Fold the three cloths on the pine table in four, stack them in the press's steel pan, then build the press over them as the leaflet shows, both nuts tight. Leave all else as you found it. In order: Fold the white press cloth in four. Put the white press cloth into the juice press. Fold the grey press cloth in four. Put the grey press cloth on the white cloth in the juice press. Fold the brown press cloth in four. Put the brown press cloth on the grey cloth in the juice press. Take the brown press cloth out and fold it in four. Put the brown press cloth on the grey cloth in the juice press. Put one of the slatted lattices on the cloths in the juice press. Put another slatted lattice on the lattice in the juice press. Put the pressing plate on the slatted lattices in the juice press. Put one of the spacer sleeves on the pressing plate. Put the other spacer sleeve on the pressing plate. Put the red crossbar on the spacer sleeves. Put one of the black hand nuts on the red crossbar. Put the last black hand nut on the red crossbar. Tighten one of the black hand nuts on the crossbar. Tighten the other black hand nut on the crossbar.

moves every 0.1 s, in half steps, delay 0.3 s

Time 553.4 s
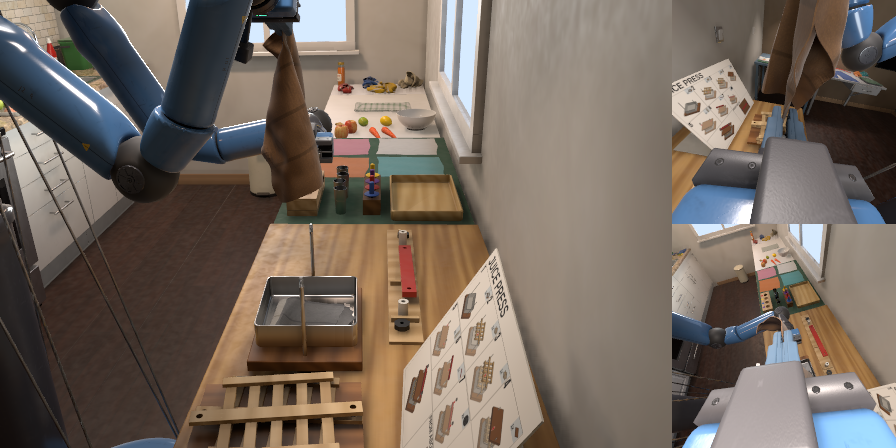C523 R479522504517542589598500481002e429566459 L482586515494510401400500506004e406586576

hold
hold
hold
hold
hold
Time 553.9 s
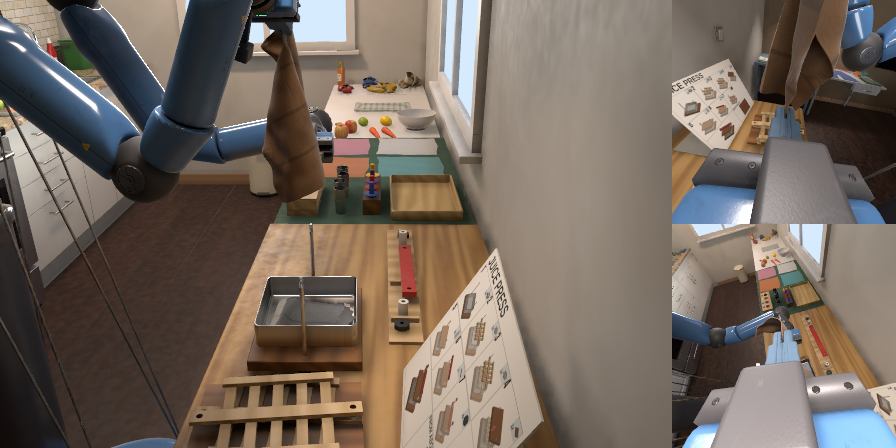C523 R479522504517542589598500481002e429566459 L482585515494510401400500506002e406586576

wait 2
B500503500
B500510500
B500519500
B500527500
B500535500
B500542500
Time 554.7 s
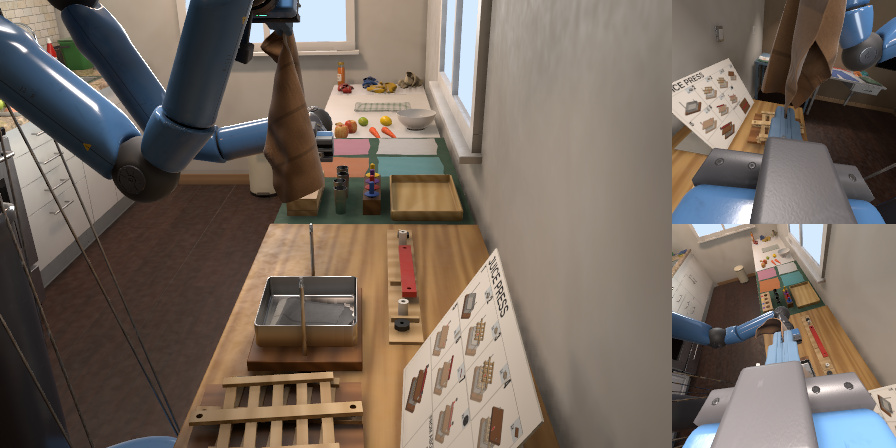C523 R479522505517542589598500481002e429566461 L482585516494511401400500506002e406586578

B500548500
B500552501
L499500501 B500556501
B500558500
B500560500
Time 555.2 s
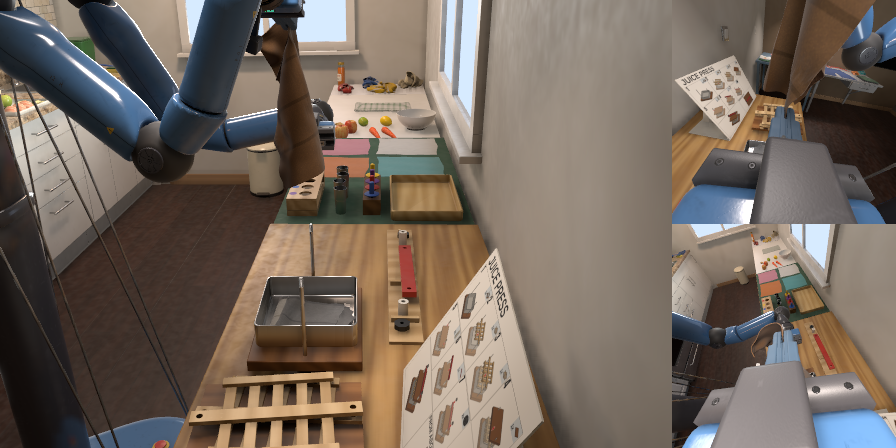C523 R479522532517542589598500481002e429566487 L483585543494510401400500506002e406586605

B500560500
B500560500
B500558501
B500555501
B500550500
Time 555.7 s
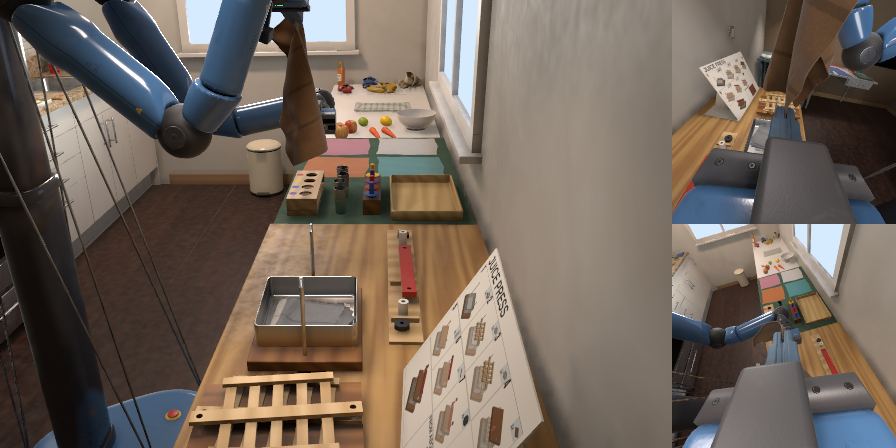C523 R480522563517542589598500481002e430566514 L483586573494510401400500506002e407586631

B500544500
B500538500
B500531500
B500523500
B500515500
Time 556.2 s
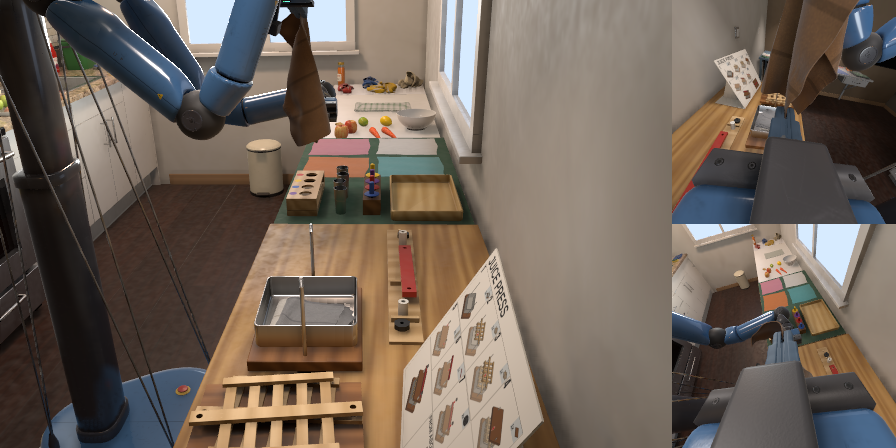C523 R480522592517543589598500481002e430566543 L484586602494510401400500506002e407586661

B500507500
hold
hold
hold
hold
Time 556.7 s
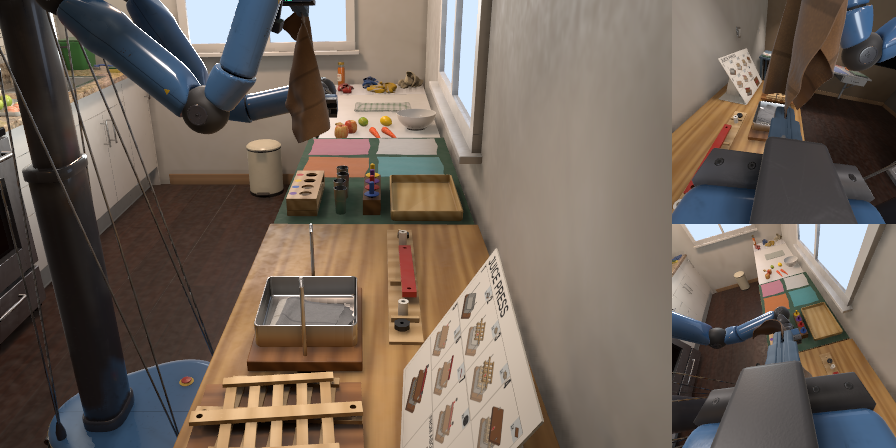C523 R480522601517543589598500481002e431566554 L484586612494510401400500506002e407586672

hold
hold
hold
hold
hold
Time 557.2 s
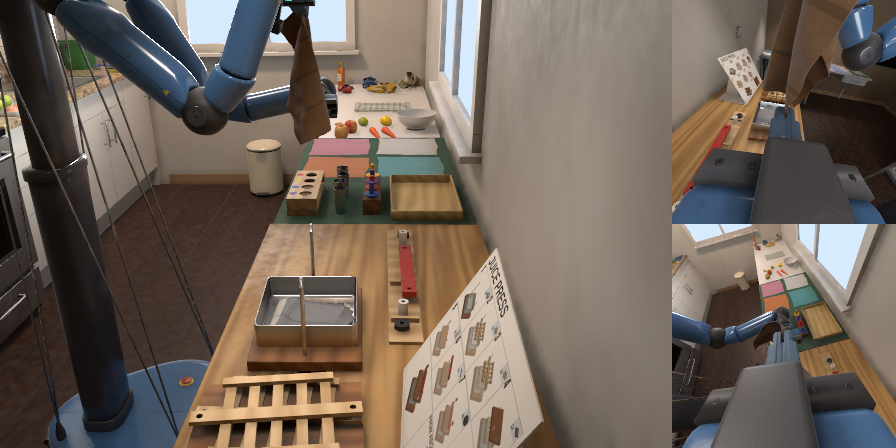C523 R480522600517542589598500481002e431566554 L484586611494510401400500506002e407586672

hold
hold
hold
hold
hold
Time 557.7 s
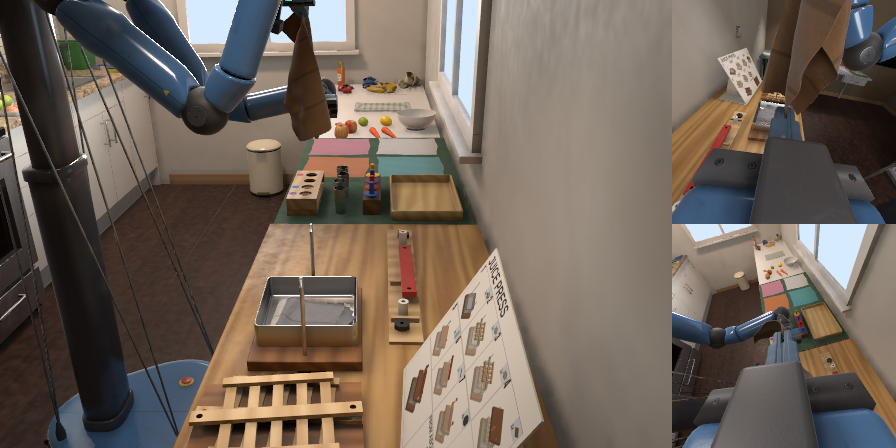C523 R480522600517542589598500481002e431566554 L484586610494510401400500506002e407586672

hold
hold
hold
hold
hold
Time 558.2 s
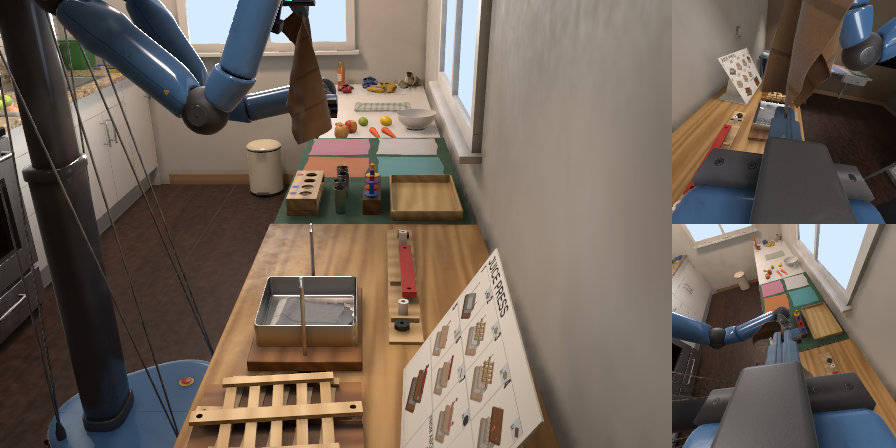C523 R480522600517542589598500481002e431566554 L484586611494510401400500506002e407586672

hold
hold
hold
hold
hold
